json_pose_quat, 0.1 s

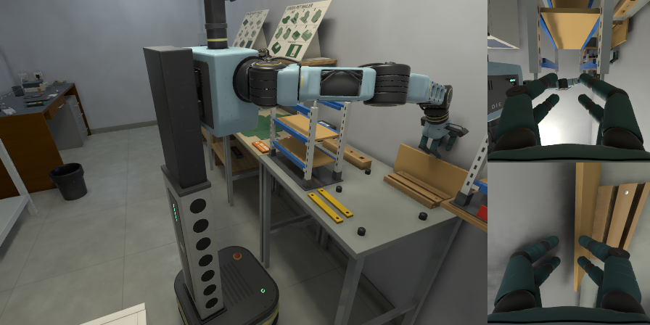R 686 -406 945, 45 -7 -89, -88 16 -45, 27, tips 18 -22 131, 19 22 131, -19 22 131, -19 -22 131. L 447 178 1127, -17 -92 -35, 98 -18 0, 30, tips 18 23 131, 19 -24 131, -19 -23 131, -19 23 131. Base. Camera -310 -765 1350, 44 77 -47, 86 -51 -3
{"right": {"position": [0.686, -0.406, 0.945], "rotation": [0.152, -0.624, 0.746, -0.177], "gripper": 0.027, "thumb": [0.018, -0.022, 0.131], "index": [0.019, 0.022, 0.131], "middle": [-0.019, 0.022, 0.131], "ring": [-0.019, -0.022, 0.131]}, "left": {"position": [0.447, 0.178, 1.127], "rotation": [0.365, 0.629, 0.528, -0.439], "gripper": 0.030, "thumb": [0.018, 0.023, 0.131], "index": [0.019, -0.024, 0.131], "middle": [-0.019, -0.023, 0.131], "ring": [-0.019, 0.023, 0.131]}, "base": [0.000, 0.000, 0.000]}

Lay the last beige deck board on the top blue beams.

{"right": {"position": [0.686, -0.404, 0.938], "index": [0.019, 0.021, 0.131], "middle": [-0.019, 0.021, 0.131]}, "left": {"index": [0.019, -0.023, 0.131], "ring": [-0.019, 0.024, 0.131]}}
